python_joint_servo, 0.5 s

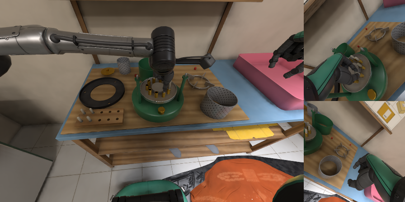R joints -9 74 56 119 82 -95 16, 401 -432 272, -1 0 -100, 100 -1 -1, 24, tips 15 20 125, 15 73 126, 7 43 74, -10 40 66, -21 39 59. L joints 112 16 -97 106 63 -75 81, 473 -97 159, 3 -1 -100, -96 26 -3, 0, tips 16 -35 125, 17 -55 126, 6 -45 63, -10 -43 56, -22 -42 51. Torso joints 220. Base. Head -6 40. Camera 149 -6 447, 66 -8 -75, -10 -100 2
right.servo_j([-0.160, 1.290, 0.972, 2.082, 1.427, -1.651, 0.282])
right.gripper.move(0.024)
right.move_thumb(0.015, 0.020, 0.125)
right.move_index(0.015, 0.073, 0.126)
right.move_middle(0.007, 0.043, 0.074)
right.move_ring(-0.010, 0.040, 0.066)
right.move_little(-0.021, 0.039, 0.059)
left.servo_j([1.959, 0.271, -1.686, 1.844, 1.107, -1.304, 1.411])
left.gripper.move(0.000)
left.move_thumb(0.016, -0.035, 0.125)
left.move_index(0.017, -0.055, 0.126)
left.move_middle(0.006, -0.045, 0.063)
left.move_ring(-0.010, -0.043, 0.056)
left.move_little(-0.022, -0.042, 0.051)
torso.move(0.220)
base.move(0.000, 0.000, 0.000)
head.move(-0.099, 0.698)

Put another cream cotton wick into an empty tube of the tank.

right.move_thumb(0.015, 0.019, 0.125)
left.servo_j([1.954, 0.271, -1.689, 1.844, 1.101, -1.302, 1.414])
left.move_thumb(0.017, -0.040, 0.124)
left.move_index(0.017, -0.051, 0.125)
left.move_ring(-0.011, -0.043, 0.056)
left.move_little(-0.021, -0.041, 0.051)
head.move(-0.101, 0.697)
